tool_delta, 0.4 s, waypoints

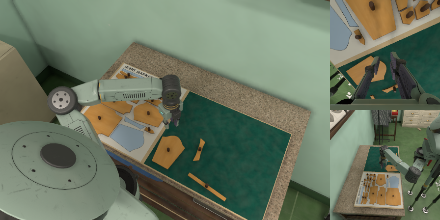R 7 964 567, -1 100 1, 81 0 59, 28. Base. Camera 1042, -1 84 55, 100 2 0

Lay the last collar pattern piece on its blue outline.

R351539509500499508500 B500500500
